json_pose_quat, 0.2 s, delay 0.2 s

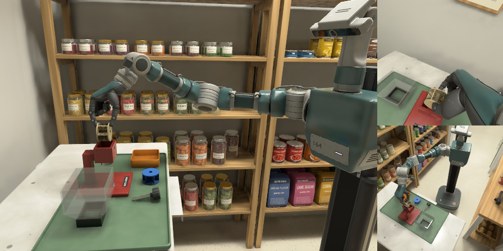R 724 -295 230, 9 33 -94, 96 -27 0, 18, tips 15 24 124, 14 69 125, 6 45 63, -10 42 56, -22 42 51. Base. Camera 776 532 470, -36 -88 -30, -93 38 2
{"arm": {"position": [0.724, -0.295, 0.230], "rotation": [0.107, -0.785, -0.594, -0.141], "gripper": 0.018, "thumb": [0.015, 0.024, 0.124], "index": [0.014, 0.069, 0.125], "middle": [0.006, 0.045, 0.063], "ring": [-0.010, 0.042, 0.056], "little": [-0.022, 0.042, 0.051]}, "base": [0.000, 0.000, 0.000]}

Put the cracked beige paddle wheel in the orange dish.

{"arm": {"position": [0.690, -0.325, 0.255], "gripper": 0.002, "thumb": [0.017, 0.046, 0.118], "index": [0.018, 0.047, 0.119], "middle": [0.006, 0.044, 0.063], "little": [-0.021, 0.041, 0.052]}}
